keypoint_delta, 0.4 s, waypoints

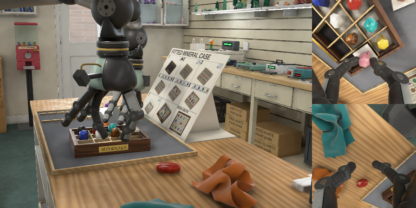R -79 199 661, 0 100 0, -88 0 48, 31, tips 0 -25 145, 23 103 129, 0 24 146, -23 103 129. L -70 262 1000, -3 100 -8, 41 9 91, 16, tips 0 19 146, 23 -103 129, 0 -15 148, -23 -103 129. Base. Camera 345, 0 21 98, 100 -1 0

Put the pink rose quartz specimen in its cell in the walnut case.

R500500500504500498496500502t500499500i500500500m500501501r500500500 L498512500496499488509502514t500489496i500500500m500517493 B500500500
